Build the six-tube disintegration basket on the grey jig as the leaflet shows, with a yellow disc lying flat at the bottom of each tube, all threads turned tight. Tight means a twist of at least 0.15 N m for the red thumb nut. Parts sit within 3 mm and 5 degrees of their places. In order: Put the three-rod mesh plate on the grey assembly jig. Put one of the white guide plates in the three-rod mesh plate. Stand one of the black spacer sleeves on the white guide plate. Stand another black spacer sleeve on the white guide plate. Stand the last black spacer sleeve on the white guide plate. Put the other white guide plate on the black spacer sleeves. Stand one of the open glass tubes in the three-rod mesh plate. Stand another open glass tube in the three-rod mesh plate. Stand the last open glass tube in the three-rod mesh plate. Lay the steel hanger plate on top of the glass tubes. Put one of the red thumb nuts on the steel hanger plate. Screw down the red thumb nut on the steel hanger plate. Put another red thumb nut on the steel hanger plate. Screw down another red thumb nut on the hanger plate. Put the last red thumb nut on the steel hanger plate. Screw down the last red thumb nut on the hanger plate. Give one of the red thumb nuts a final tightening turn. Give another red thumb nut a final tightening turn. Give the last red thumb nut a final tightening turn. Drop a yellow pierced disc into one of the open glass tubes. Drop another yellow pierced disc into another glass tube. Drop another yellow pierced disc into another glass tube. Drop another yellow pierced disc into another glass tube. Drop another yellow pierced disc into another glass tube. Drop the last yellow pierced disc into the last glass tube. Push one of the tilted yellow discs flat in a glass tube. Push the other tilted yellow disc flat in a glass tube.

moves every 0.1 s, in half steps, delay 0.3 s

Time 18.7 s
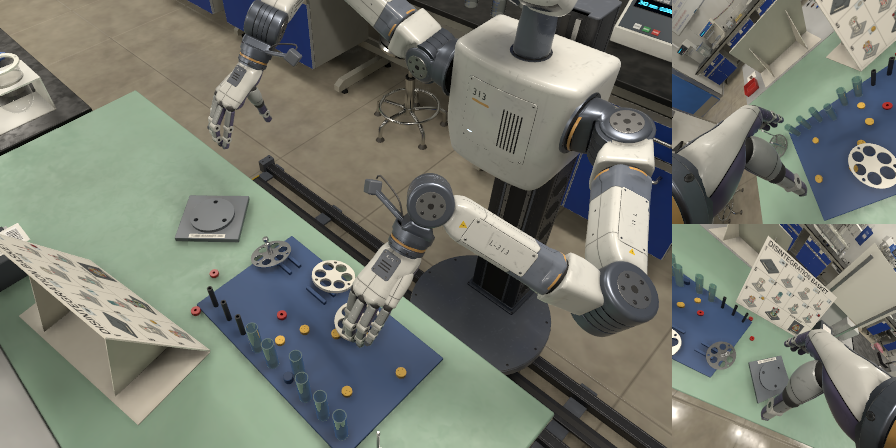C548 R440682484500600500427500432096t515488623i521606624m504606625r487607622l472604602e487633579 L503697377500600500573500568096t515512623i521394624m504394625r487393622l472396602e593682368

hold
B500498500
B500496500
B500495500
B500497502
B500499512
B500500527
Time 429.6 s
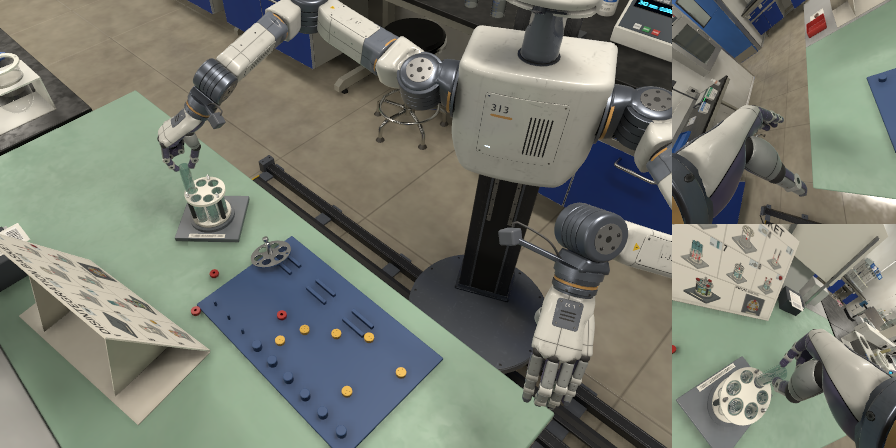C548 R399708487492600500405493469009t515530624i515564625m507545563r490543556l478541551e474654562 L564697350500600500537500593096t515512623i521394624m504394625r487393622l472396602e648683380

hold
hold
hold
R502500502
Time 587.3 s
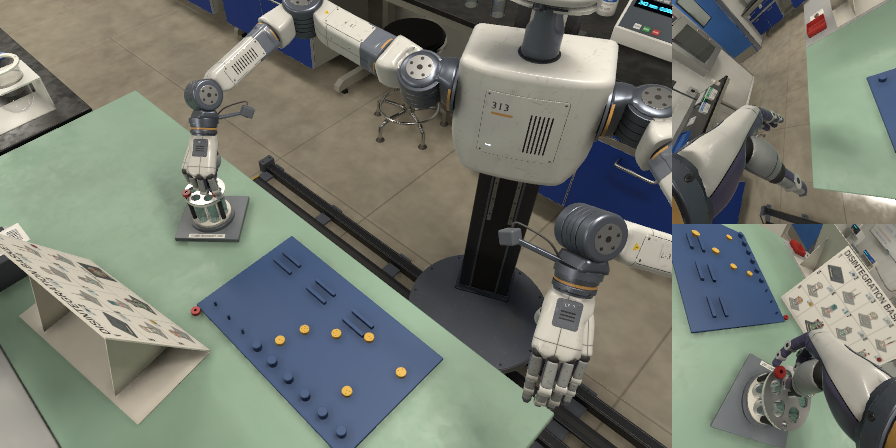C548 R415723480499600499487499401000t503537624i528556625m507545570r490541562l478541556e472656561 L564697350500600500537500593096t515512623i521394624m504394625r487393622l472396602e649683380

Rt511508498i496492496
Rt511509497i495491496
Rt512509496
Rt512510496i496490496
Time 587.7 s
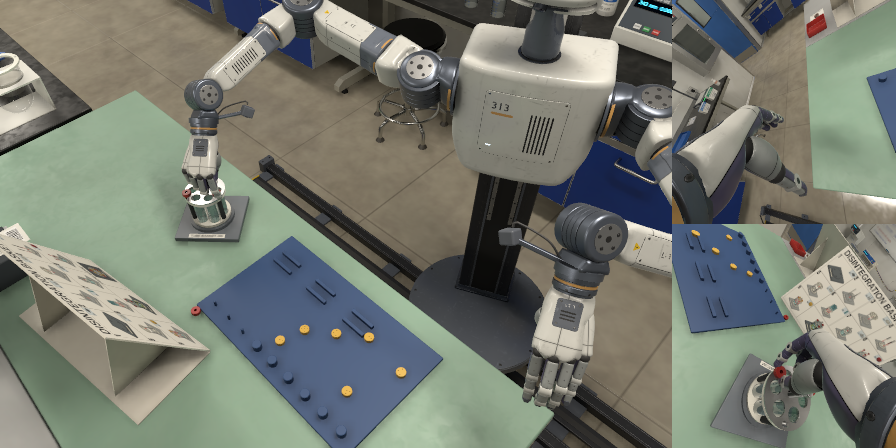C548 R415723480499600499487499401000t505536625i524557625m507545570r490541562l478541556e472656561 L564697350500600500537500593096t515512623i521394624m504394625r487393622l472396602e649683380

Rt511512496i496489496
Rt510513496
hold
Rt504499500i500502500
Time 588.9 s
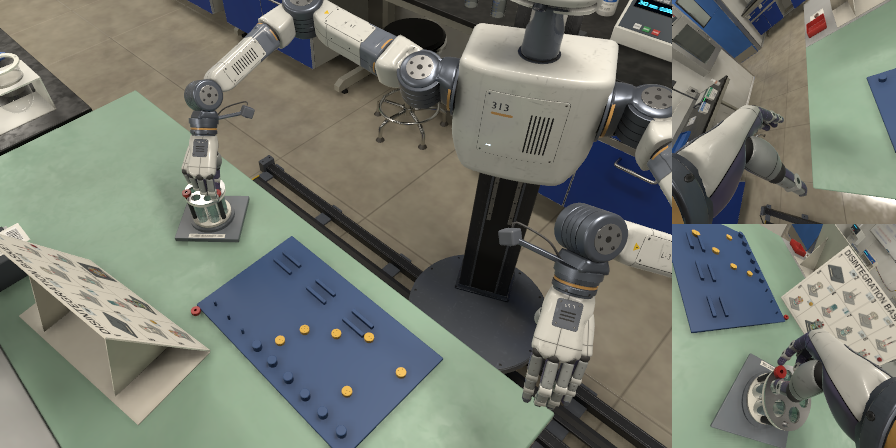C548 R415723480499600499487499401010t509529625i522564626m507545570r490541562l478541556e472656561 L564697350500600500537500593096t515512623i521394624m504394625r487393622l472396602e649683380

Rt509512499i494488497
Rt511508499i495491497
Rt511507499
Ri496492496
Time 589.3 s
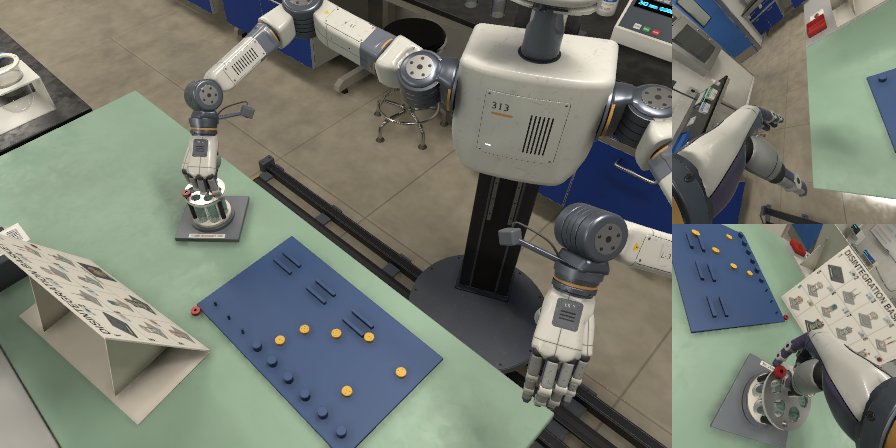C548 R415723480499600499487499401000t503537624i527556625m507545570r490541562l478541556e472656561 L564697350500600500537500593096t515512623i521394624m504394625r487393622l472396602e649683380

Rt510509497i495491496
Rt510510497
Rt511511496i496490496
Ri496489496
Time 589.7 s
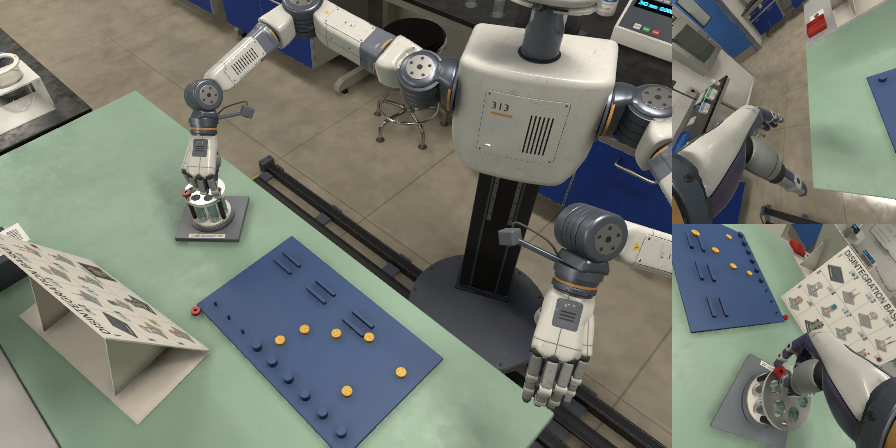C548 R415723480499600499487499401001t507535625i524558626m507545570r490541562l478541556e472656561 L564697350500600500537500593096t515512623i521394624m504394625r487393622l472396602e649683380

Rt509513496
hold
Rt503500499i499501500
Rt502497499i499504500
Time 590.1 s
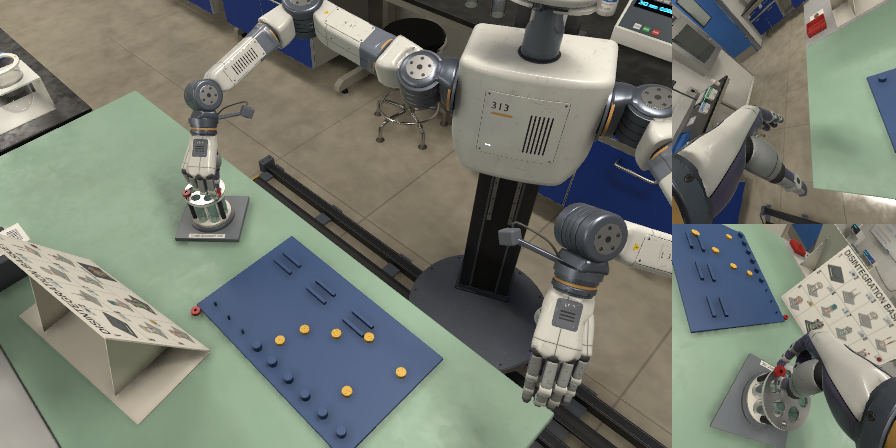C548 R415723480499600499487499401005t513533625i517560626m507545570r490541562l478541556e472656561 L564697350500600500537500593096t515512623i521394624m504394625r487393622l472396602e649683380

Rt502496499i499505499
Rt498497500i501503500
Rt492499500i507500500
Rt487504500i512496500
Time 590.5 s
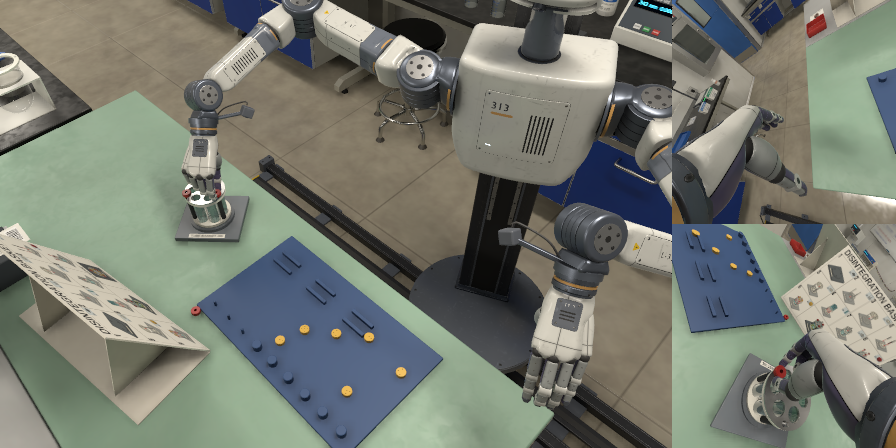C548 R415723480499600499487499401008t515530624i515563626m507545570r490541562l478541556e472656561 L564697350500600500537500593096t515512623i521394624m504394625r487393622l472396602e649683380

Rt488507500i512494500
Rt494508500i506493500
Rt503509499i499491498
Rt509512498i494488496
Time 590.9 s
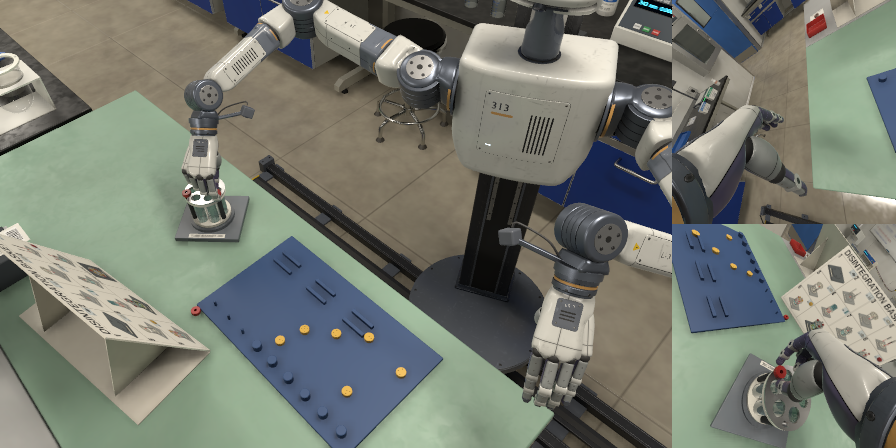C548 R415723480499600499487499401008t505530624i525563626m507545570r490541562l478541556e472656561 L564697350500600500537500593096t515512623i521394624m504394625r487393622l472396602e649683380

Rt510511498i494489496
Rt510507499i495492497
Rt510507499
Rt511507498i496492497
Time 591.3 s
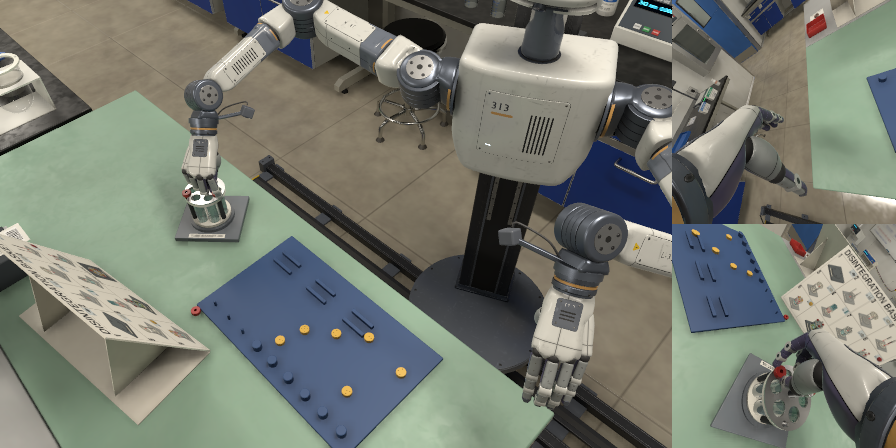C548 R415723480499600499487499401000t504538624i526556625m507545570r490541562l478541556e472656561 L564697350500600500537500593096t515512623i521394624m504394625r487393622l472396602e649683380

Rt511509497i495491496
Rt511510497i495491496
Rt511511496i495490496
Rt511512496
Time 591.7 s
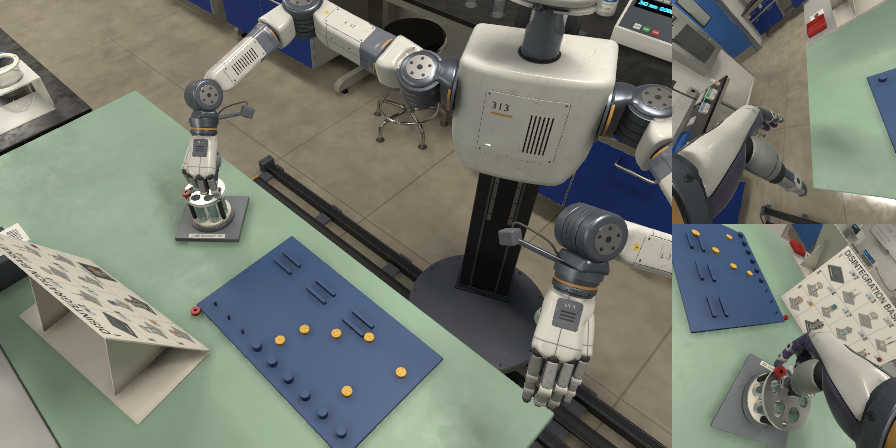C548 R415723480499600499487499401001t506535624i524557626m507545570r490541562l478541556e472656561 L564697350500600500537500593096t515512623i521394624m504394625r487393622l472396602e649683380

hold
Ri500488496
Rt503499500i499503500
Rt502496500i499505500
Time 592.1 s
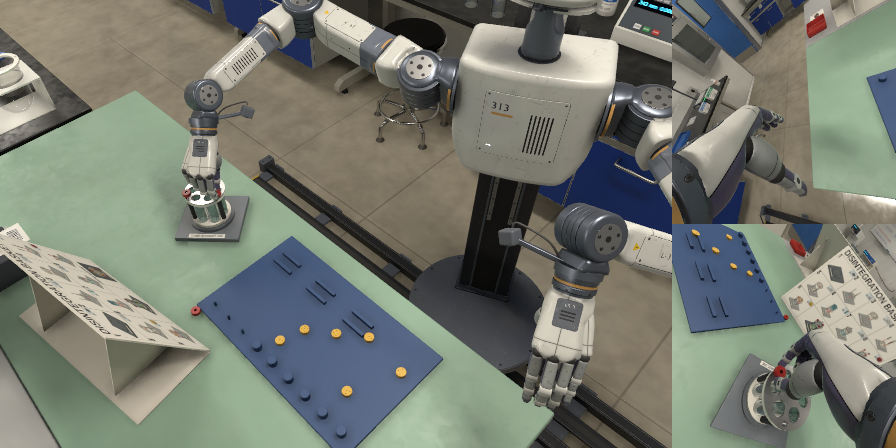C548 R415723480499600499487499401005t513532625i517560626m507545570r490541562l478541556e472656561 L564697350500600500537500593096t515512623i521394624m504394625r487393622l472396602e649683380

Rt500496499
Rt494498500i505502500
Rt488502500i510498500
Rt486506500i512495500
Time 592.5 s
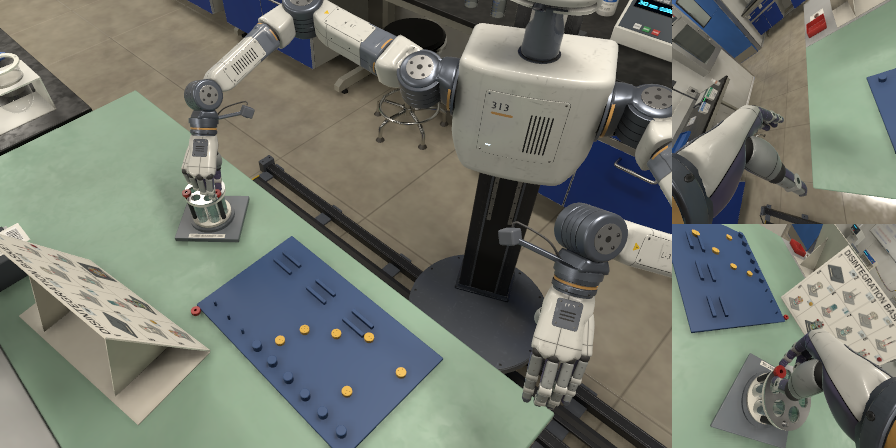C548 R415723480499600499487499401010t516529625i515564626m507545570r490541562l478541556e472656561 L564697350500600500537500593096t515512623i521394624m504394625r487393622l472396602e649683380

Rt491508499i508493499
Rt500509499i502492499
Rt507511499i496489498
Rt510512498i494488496
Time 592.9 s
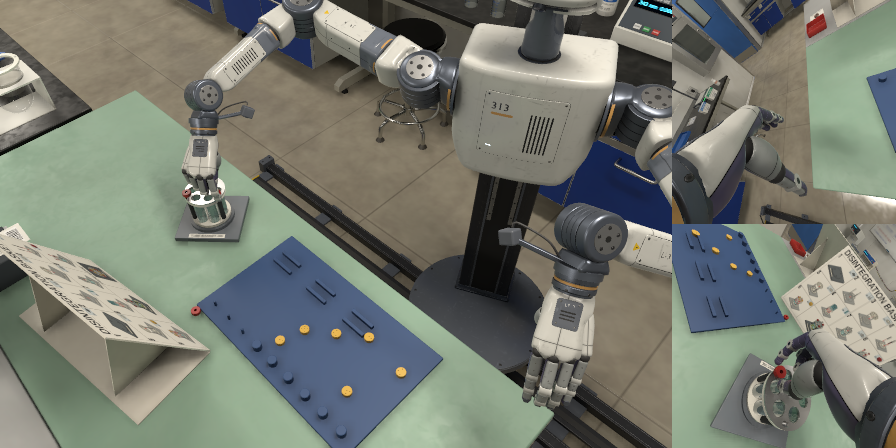C548 R415723480499600499487499401004t502533624i528560626m507545570r490541562l478541556e472656561 L564697350500600500537500593096t515512623i521394624m504394625r487393622l472396602e649683380

Rt511507499i495491497
hold
Rt511508498i496492496
Ri495491496
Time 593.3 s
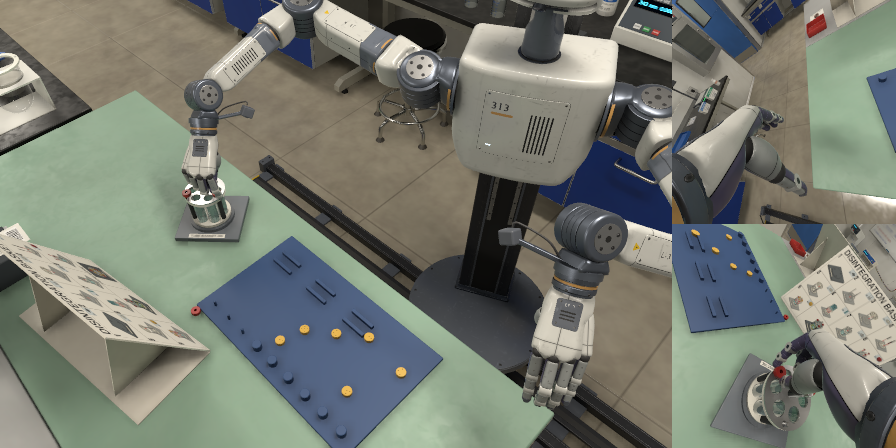C548 R415723480499600499487499401000t504537624i526556625m507545570r490541562l478541556e472656561 L564697350500600500537500593096t515512623i521394624m504394625r487393622l472396602e649683380

Rt511509497i494491496
Rt512510497
Rt512511496i496489496
Rt511513496
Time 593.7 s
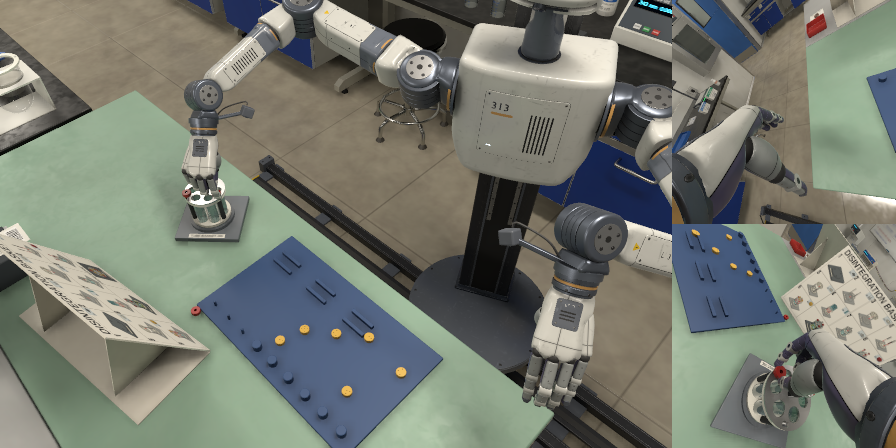C548 R415723480499600499487499401002t507534624i522558626m507545570r490541562l478541556e472656561 L564697350500600500537500593096t515512623i521394624m504394625r487393622l472396602e649683380

Ri499488496
Rt504499500i498501500
Rt503496500i499504500
Rt502496499i499504499
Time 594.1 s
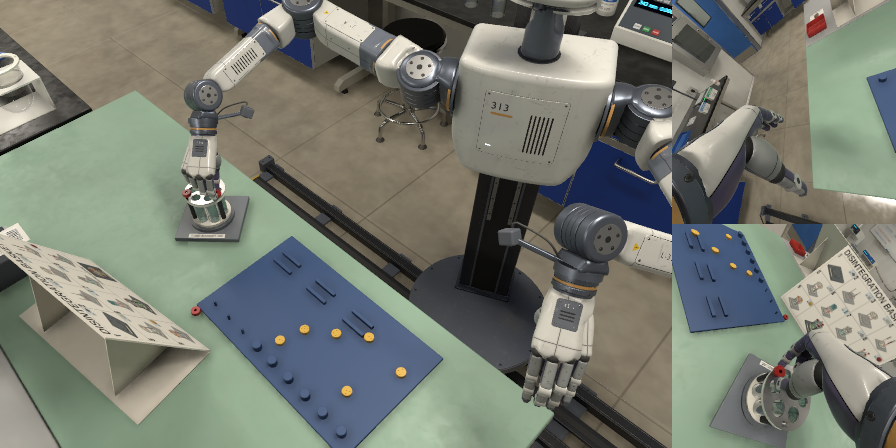C548 R415723480499600499487499401005t513532625i517560626m507545570r490541562l478541556e472656561 L564697350500600500537500593096t515512623i521394624m504394625r487393622l472396602e649683380

Rt498498499i503503499
Rt491501500i508500500
Rt487504500i512496500
Rt488506500i511494500
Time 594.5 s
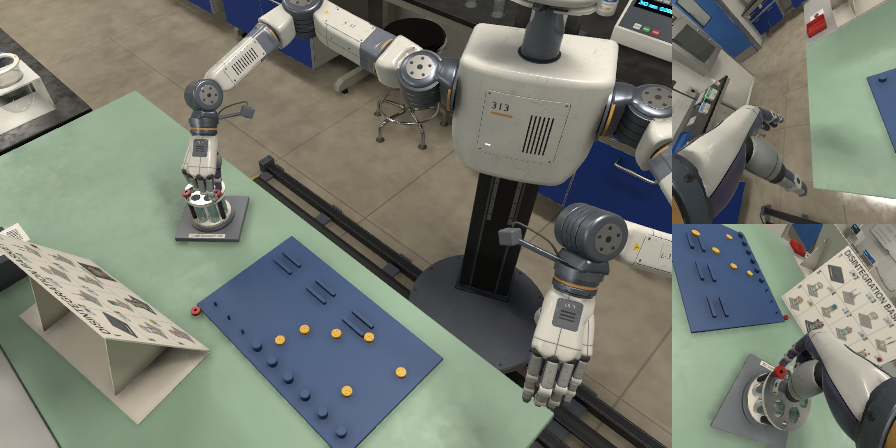C548 R415723480499600499487499401011t515528624i516565625m507545570r490541562l478541556e472656561 L564697350500600500537500593096t515512623i521394624m504394625r487393622l472396602e649683380

Rt495508500i504493500
Rt504510499i498490498
Rt510512498i494487496
Rt511508499i494491497
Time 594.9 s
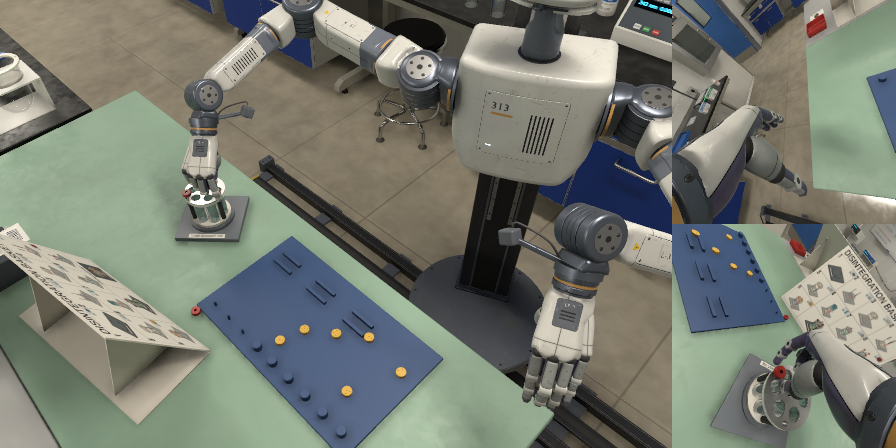C548 R415723480499600499487499401005t502533624i529560625m507545570r490541562l478541556e472656561 L564697350500600500537500593096t515512623i521394624m504394625r487393622l472396602e649683380

hold
Rt510507499
Rt510508498i496491496
Rt511509497i496490496
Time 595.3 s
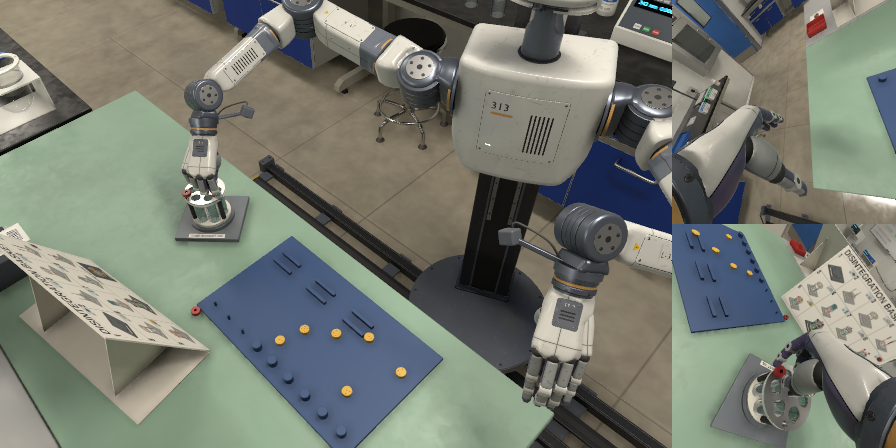C548 R415723480499600499487499401000t505537624i525557626m507545570r490541562l478541556e472656561 L564697350500600500537500593096t515512623i521394624m504394625r487393622l472396602e649683380

Rt510510496i495490495
Rt510512496
Rt509513496i497489496
hold
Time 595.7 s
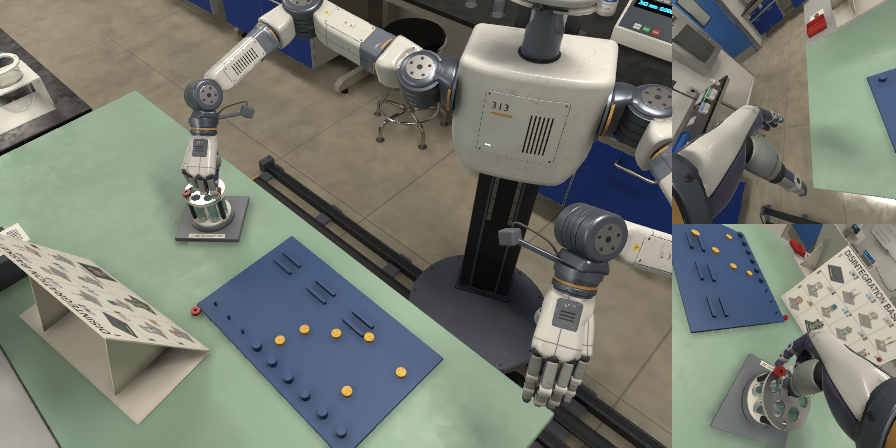C548 R415723480499600499487499401003t509534625i522559626m507545570r490541562l478541556e472656561 L564697350500600500537500593096t515512623i521394624m504394625r487393622l472396602e649683380

Rt504500499i498501500
Rt503497499i499503500
Rt502495500i499504500
Rt499497500i501503500
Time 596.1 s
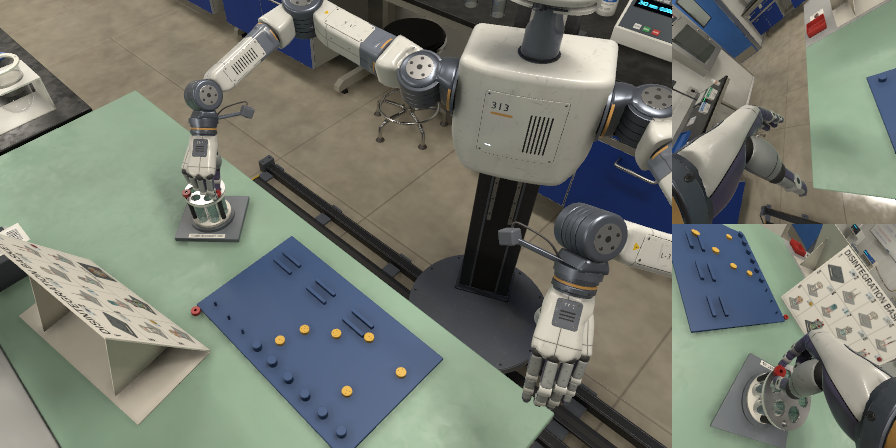C548 R415723480499600499487499401005t514533625i516561626m507545570r490541562l478541556e472656561 L564697350500600500537500593096t515512623i521394624m504394625r487393622l472396602e649683380

Rt493499500i506501500
R500502500t488503500i511497500
Rt487506500i512494500
Rt492508500i507493500
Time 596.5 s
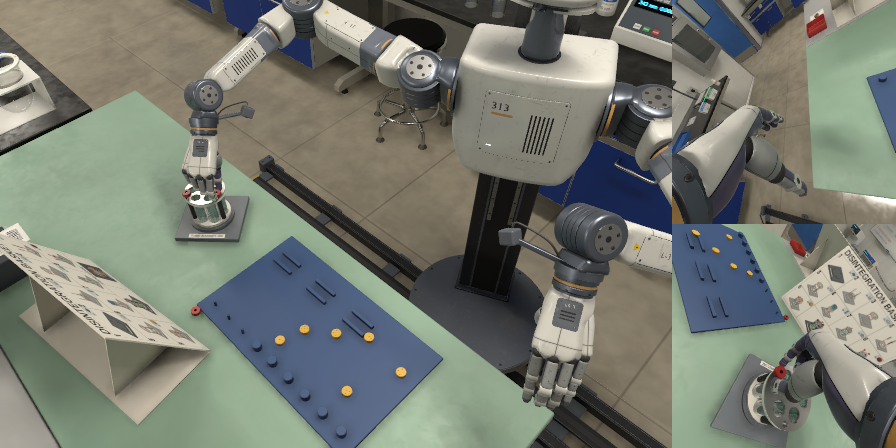C548 R415723480499600499487499401011t515528624i516565626m507545570r490541562l478541556e472656561 L564697350500600500537500593096t515512623i521394624m504394625r487393622l472396602e649683380

Rt501509499i500492498
Rt508512499i495489497
Rt510512498i494488496
Rt510507499i495492497
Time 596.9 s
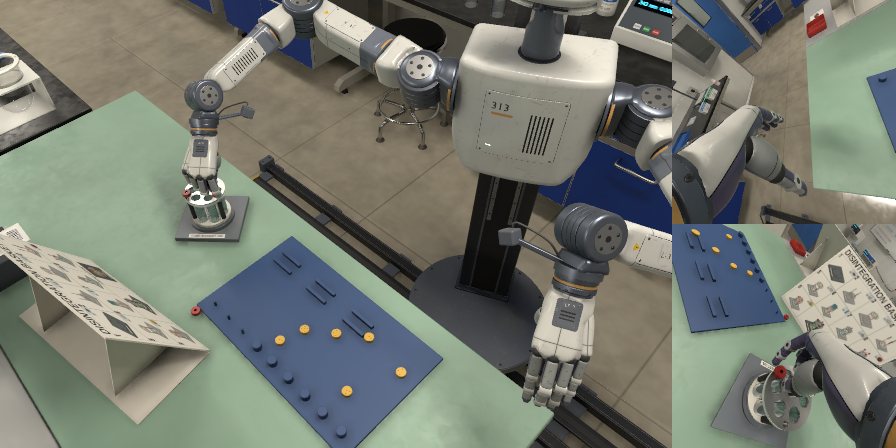C548 R415724480499600499487499401002t502534624i529558626m507545570r490541562l478541556e472656561 L564697350500600500537500593096t515512623i521394624m504394625r487393622l472396602e649683380

Rt510507499
Rt511507498i495492497
Rt511509497i495492496
Rt511510496i495491496
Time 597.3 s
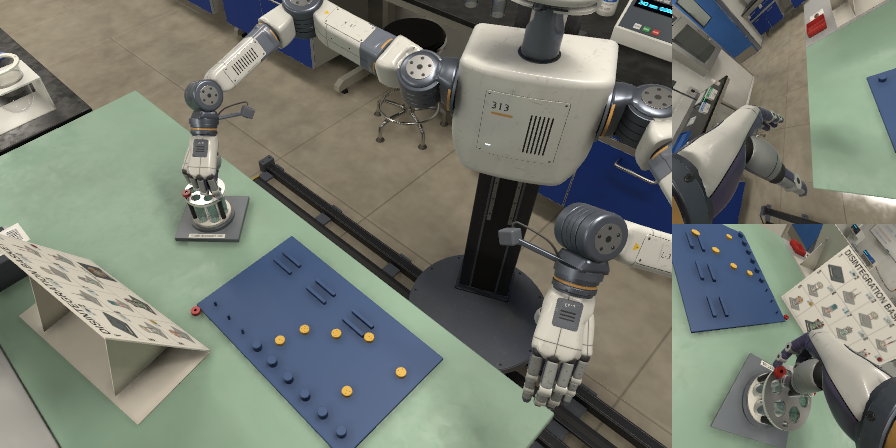C548 R415723480499600499487499401000t505537624i525556625m507545570r490541562l478541556e472656561 L564697350500600500537500593096t515512623i521394624m504394625r487393622l472396602e649683380

Rt511511496i496490496
Rt511512496i497489496
hold
hold
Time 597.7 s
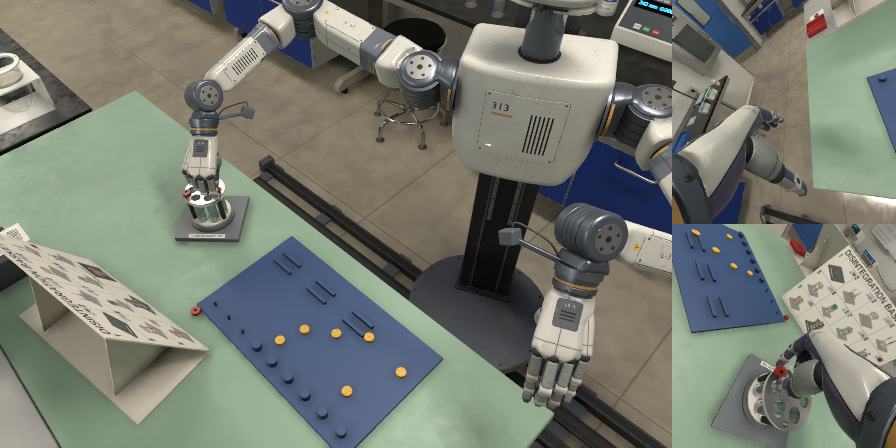C548 R415724480499600499487499401003t509533624i520559626m507545570r490541562l478541556e472656561 L564697350500600500537500593096t515512623i521394624m504394625r487393622l472396602e649683380

Rt503499500i499502500
Rt502496500i498505500
hold
Rt496498499i504503499
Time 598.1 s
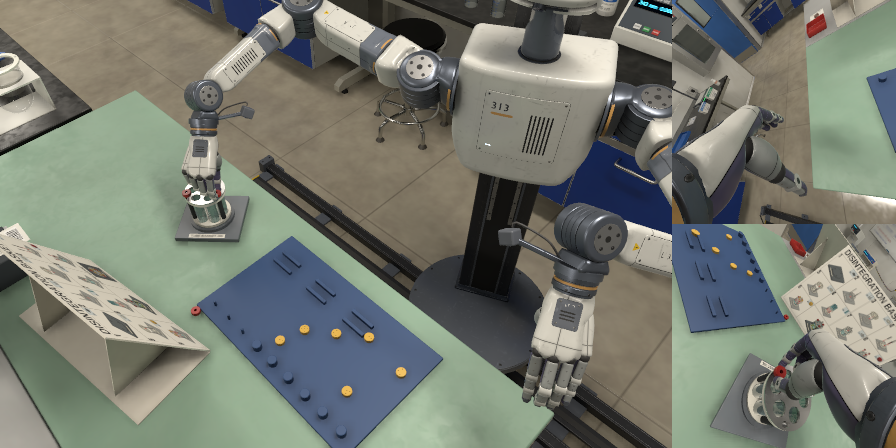C548 R415724480499600499487499401006t514532625i516560626m507545570r490541562l478541556e472656561 L564697350500600500537500593096t515512623i521394624m504394625r487393622l472396602e649683380

Rt490502500i510499500
Rt486505500i512495500
Rt490507500i509493500
Rt497508499i502492499
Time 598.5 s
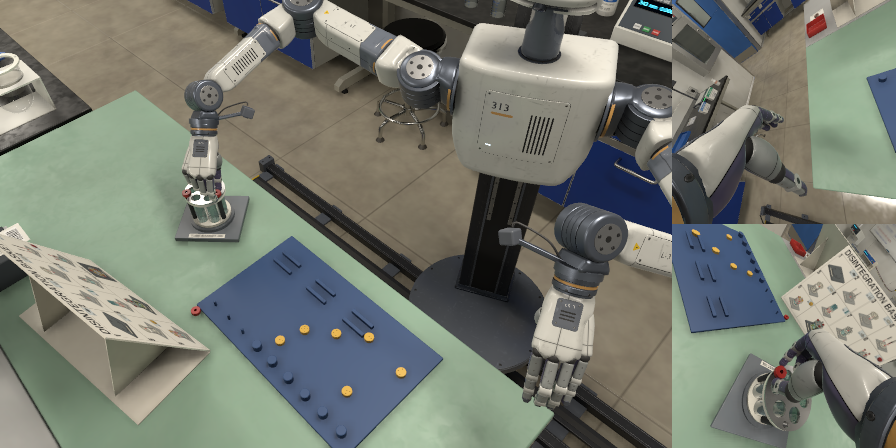C548 R415724480499600499487499401011t513528624i518565625m507545570r490541562l478541556e472656561 L564697350500600500537500593096t515512623i521394624m504394625r487393622l472396602e649683380

Rt506511499i497490498
Rt509512498i494488496
Rt511508499i495491497
hold
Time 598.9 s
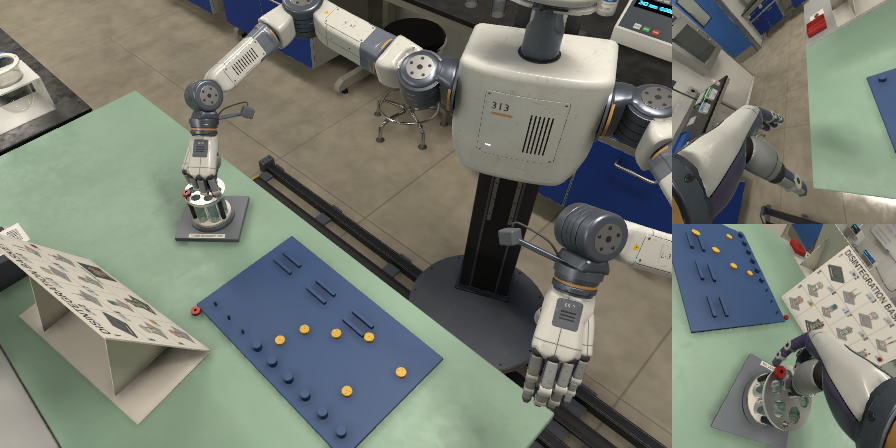C548 R415724480499600499487499401000t502536624i528557625m507545570r490541562l478541556e472656561 L564697350500600500537500593096t515512623i521394624m504394625r487393622l472396602e649683380

Rt511508498i496492497
Ri496492496
Rt511509497i495491496
Rt512510497i495490496
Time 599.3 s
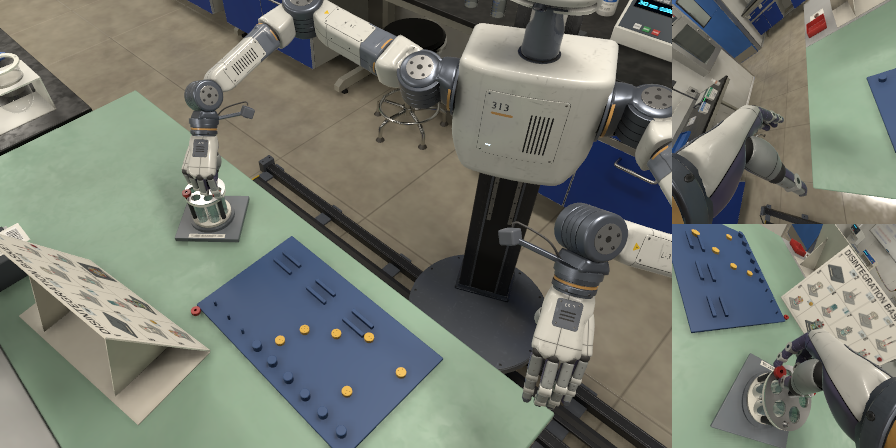C548 R415723480499600499487499401000t505536625i525557625m507545570r490541562l478541556e472656561 L564697350500600500537500593096t515512623i521394624m504394625r487393622l472396602e649683380

Rt512511496i496490496
Ri497489496
Rt509514495
Rt505500500i498501500
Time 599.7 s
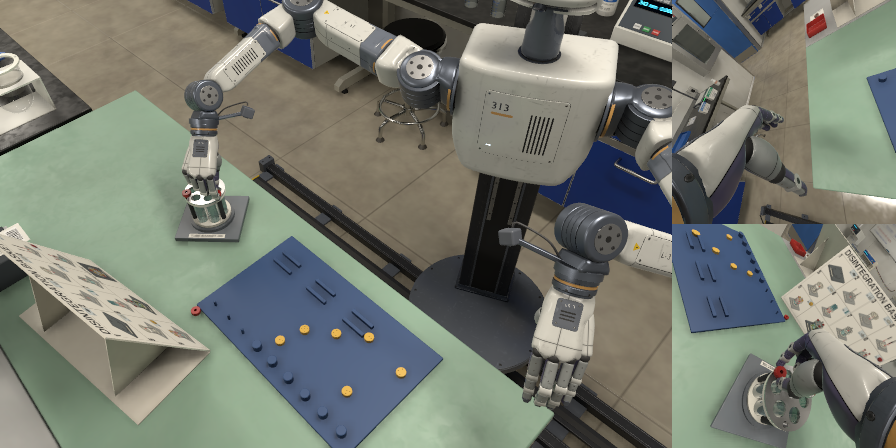C548 R415724480499600499487499401004t509533625i520559626m507545570r490541562l478541556e472656561 L564697350500600500537500593096t515512623i521394624m504394625r487393622l472396602e649683380

Rt503497500i499504500
Rt502496500i499505500
Rt499498499i502503499
Rt492500500i507500500
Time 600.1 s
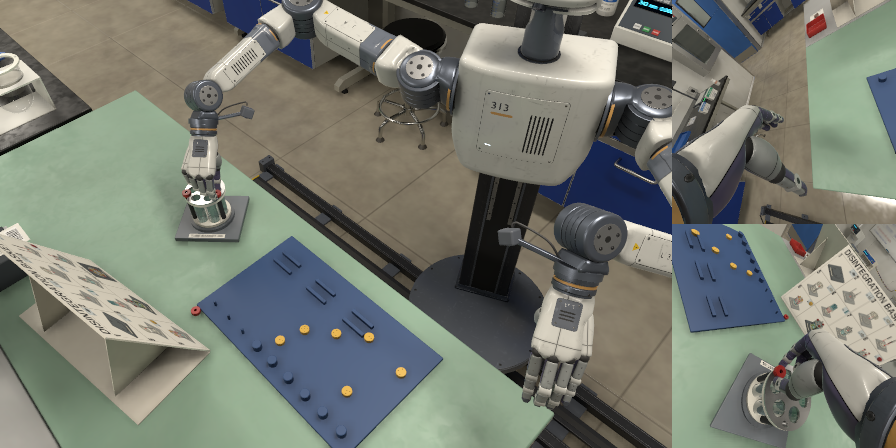C548 R415724480499600499487499401007t514531625i516562626m507545570r490541562l478541556e472656561 L564697350500600500537500593096t515512623i521394624m504394625r487393622l472396602e649683380

Rt487504500i511496500
Rt487507500i511494500
Rt494508499i506493499
Rt503510499i499491498
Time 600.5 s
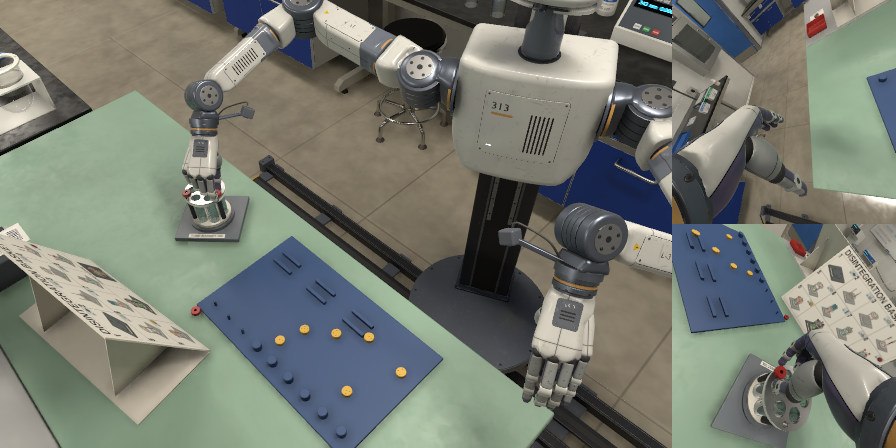C548 R415724480499600499487499401011t511528624i520565626m507545570r490541562l478541556e472656561 L564697350500600500537500593096t515512623i521394624m504394625r487393622l472396602e649683380

Rt509512498i495488497
Rt510511498i494488497
Rt511507499i495492497
Rt511507499
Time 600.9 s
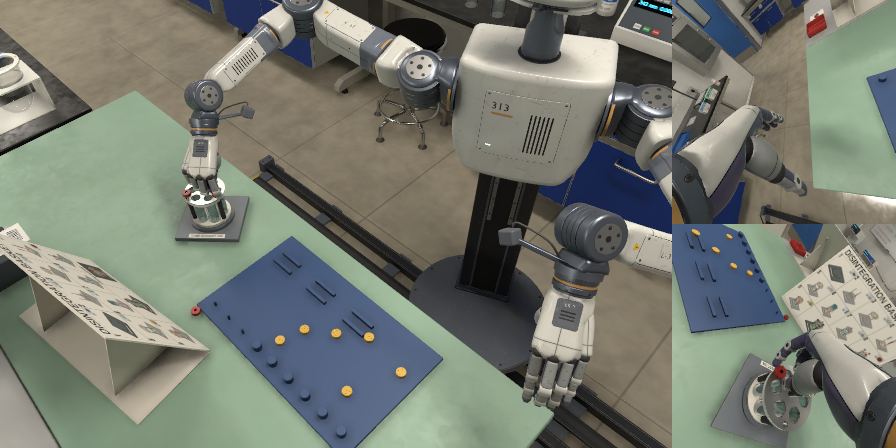C548 R415724480499600499487499401000t503537624i527556625m507545570r490541562l478541556e472656561 L564697350500600500537500593096t515512623i521394624m504394625r487393622l472396602e649683380

Rt511508498i495491496
Rt511509497i495491496
Rt512510497
Rt512511497i496490496
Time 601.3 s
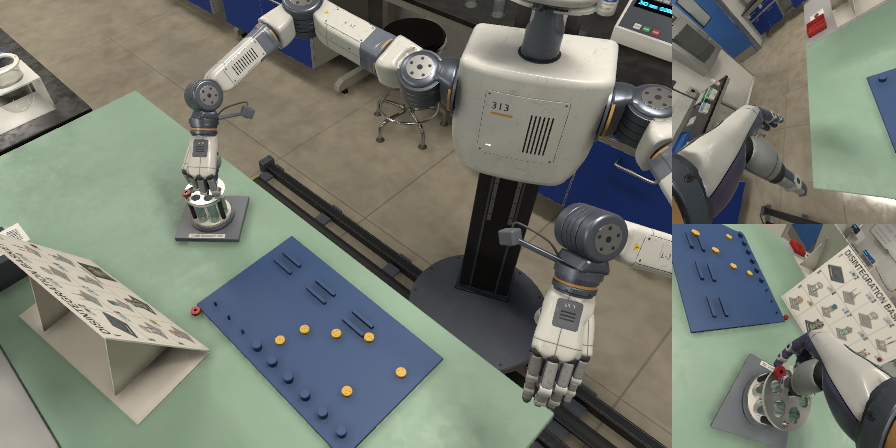C548 R415723480499600499487499401000t505536624i525557625m507545570r490541562l478541556e472656561 L564697350500600500537500593096t515512623i521394624m504394625r487393622l472396602e649683380

Rt512512496i497489496
hold
hold
Rt504497500i498503500
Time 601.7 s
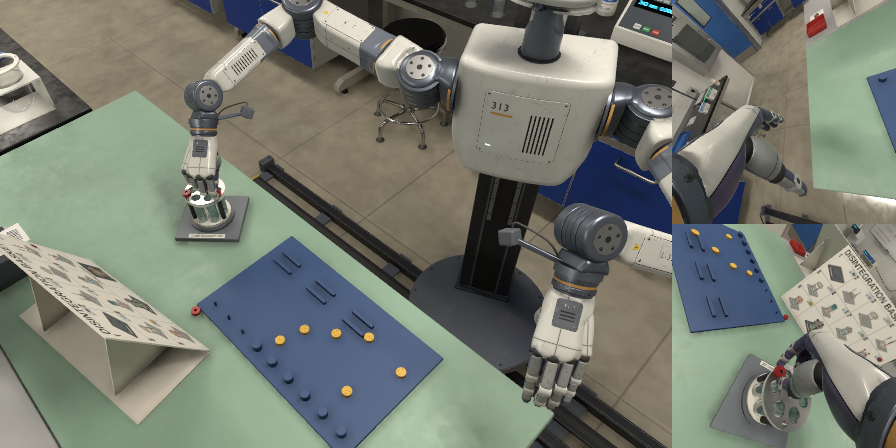C548 R415724480499600499487499401004t509533624i519560626m507545570r490541562l478541556e472656561 L564697350500600500537500593096t515512623i521394624m504394625r487393622l472396602e649683380

Rt504495500i498505500
Rt502495500i499505500
Rt496499500i505502500
Rt489502500i510498500
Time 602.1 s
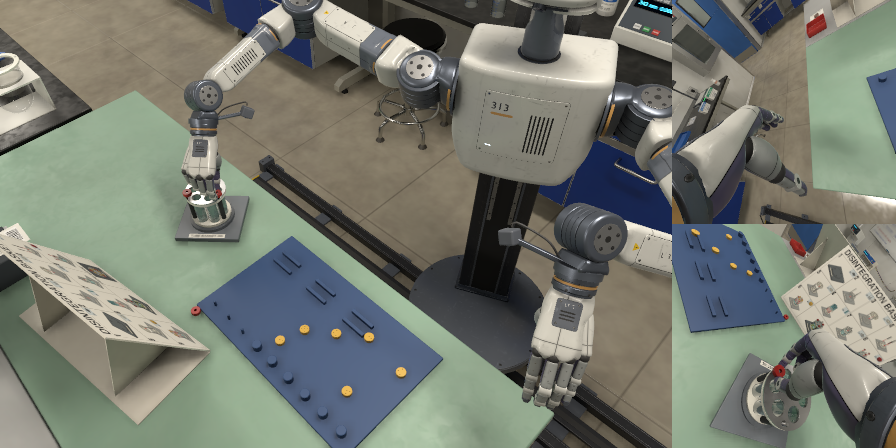C548 R415724480499600499487499401007t513531624i516562626m507545570r490541562l478541556e472656561 L564697350500600500537500593096t515512623i521394624m504394625r487393622l472396602e649683380

Rt487506500i513495500
Rt491507500i508493500
Rt499509500i501492499
Rt507511499i496489497
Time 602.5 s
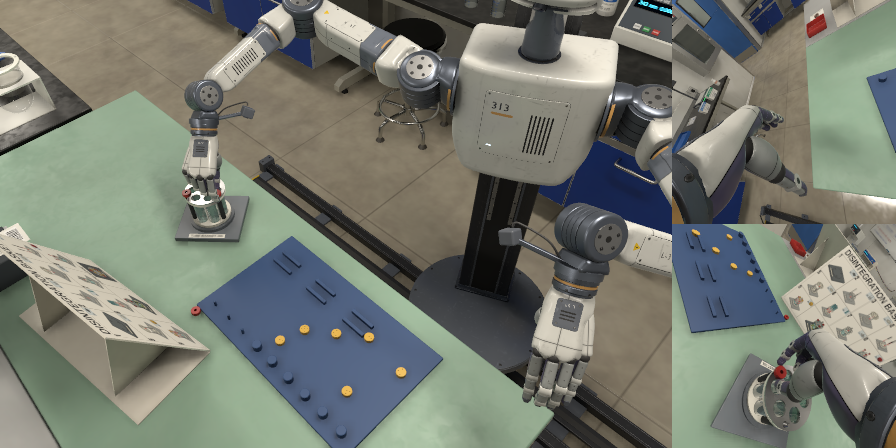C548 R416724480499600499487499401010t507529624i523563626m507545570r490541562l478541556e472656561 L564697350500600500537500593096t515512623i521394624m504394625r487393622l472396602e649683380

Rt510512498i494488496
Rt511508499i495491497
hold
Rt511508498i496491496
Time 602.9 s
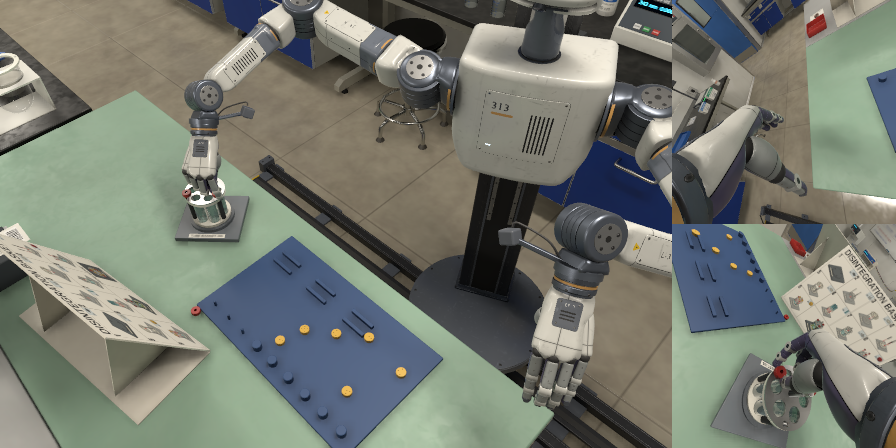C548 R415724480499600499487499401000t504537624i527556625m507545570r490541562l478541556e472656561 L564697350500600500537500593096t515512623i521394624m504394625r487393622l472396602e649683380

Rt511509497i495491496
Rt512509497
Rt512510496i495490496
Rt512512496
Ri497489496
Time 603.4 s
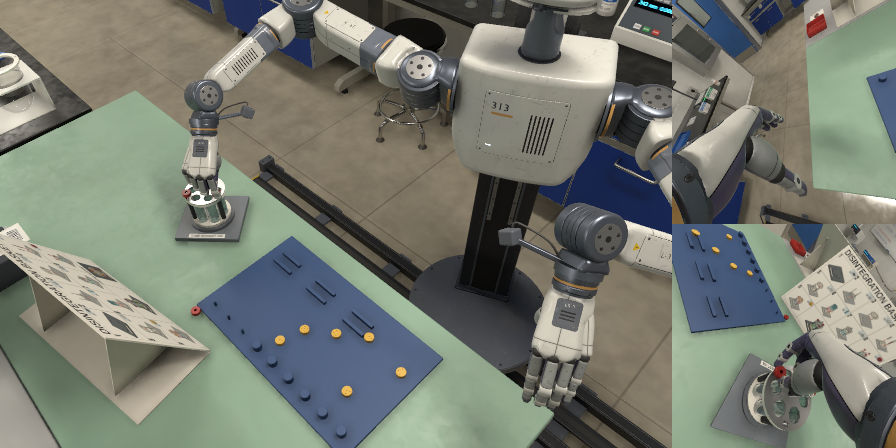C548 R415724480499600499487499401001t506535624i523557626m507545570r490541562l478541556e472656561 L564697350500600500537500593096t515512623i521394624m504394625r487393622l472396602e649683380

Rt510514496
Rt505500500i498502500
Rt505497500i499505500
Rt503496500i499505500
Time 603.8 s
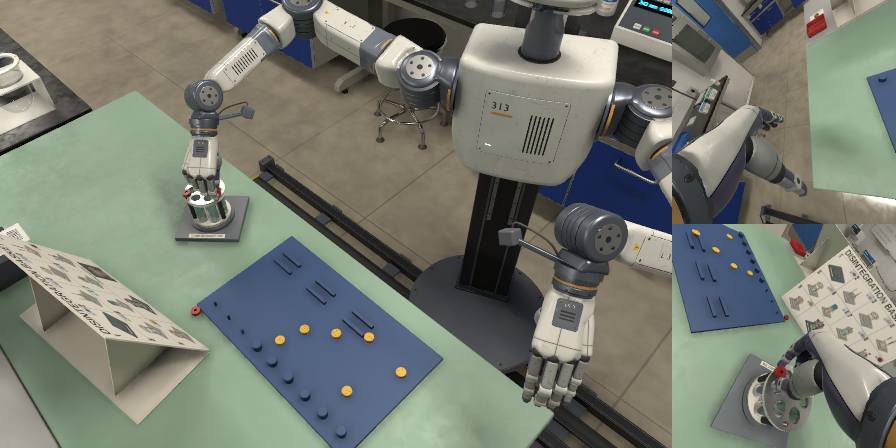C548 R415724480499600499487499401005t511532624i517559626m507545570r490541562l478541556e472656561 L564697350500600500537500593096t515512623i521394624m504394625r487393622l472396602e649683380

Rt498497499i503503499
Rt491500500i509500500
Rt487505500i512496500
Rt488507500i510494500
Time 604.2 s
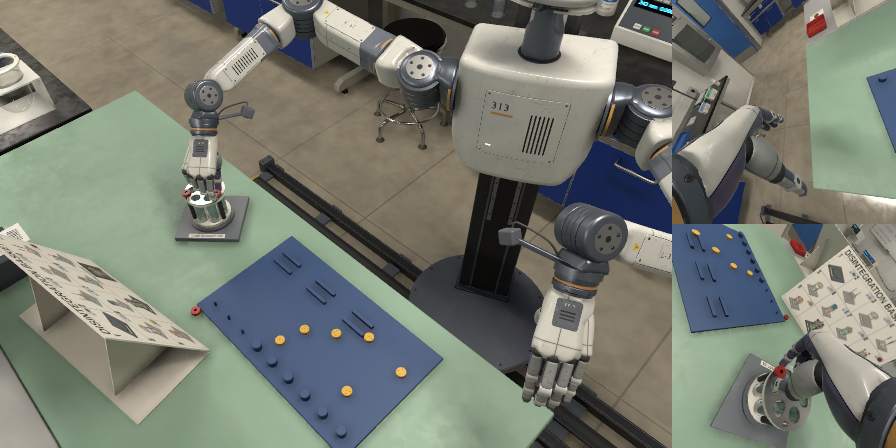C548 R415724480499600499487499401010t516529625i515564626m507545570r490541562l478541556e472656561 L564697350500600500537500593096t515512623i521394624m504394625r487393622l472396602e649683380

Rt496508499i504493499
Rt504510499i497490498
Rt509512498i494488497
Rt511508500
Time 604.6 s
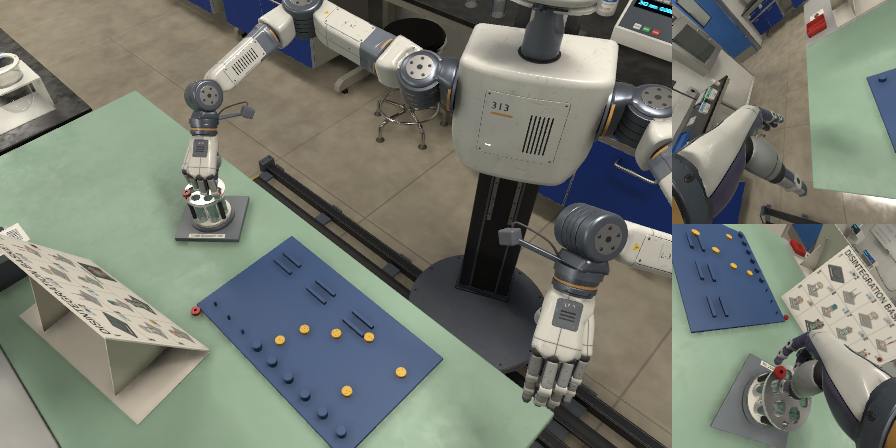C548 R415724480499600499487499401006t503532625i527561626m507545570r490541562l478541556e472656561 L564697350500600500537500593096t515512623i521394624m504394625r487393622l472396602e649683380

Rt510507499i496492497
Rt510507499i496492497
Rt511508497i496492496
Ri495492496
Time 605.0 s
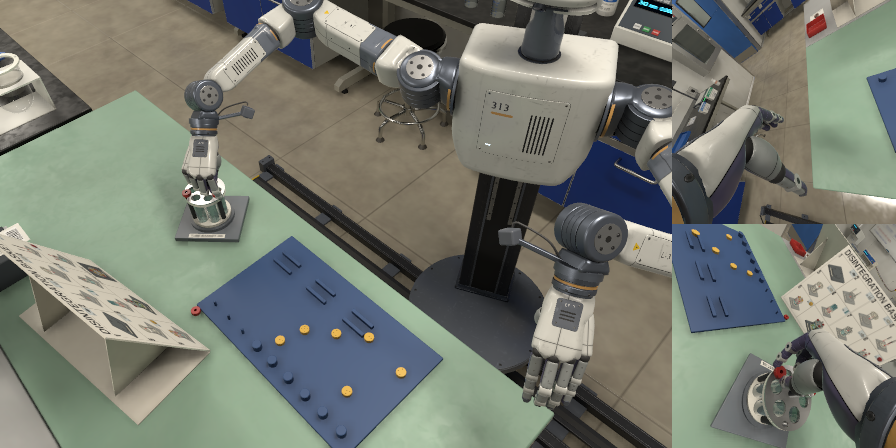C548 R415723480499600499487499401000t504537624i526556625m507545570r490541562l478541556e472656561 L564697350500600500537500593096t515512623i521394624m504394625r487393622l472396602e649683380

Rt512509497
Rt512510497i495491496
Rt513511496
Rt512512496
